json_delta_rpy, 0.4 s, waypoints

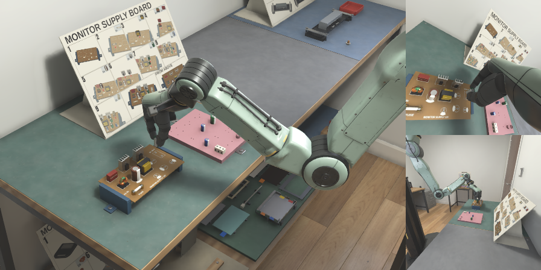R 611 -132 111, 2 -2 -100, 59 -80 3, 2, tips 19 42 149, 21 72 150, 8 54 76, -14 51 67. Camera 479 887 876, 2 -81 -59, -100 -6 6

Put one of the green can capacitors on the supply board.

{"arm": {"position": {"x": 9.6, "y": 15.9, "z": -17.1}, "rotation": {"roll": 0.0, "pitch": -0.1, "yaw": -8.9}, "grip": 0.00, "thumb": {"thumb_x": 1.0, "thumb_y": 7.5, "thumb_z": -2.3}, "index": {"index_x": 1.1, "index_y": -6.8, "index_z": -2.3}, "middle": {"middle_x": -0.1, "middle_y": 0.1, "middle_z": 0.5}, "ring": {"ring_x": 0.0, "ring_y": 0.0, "ring_z": -0.1}}}
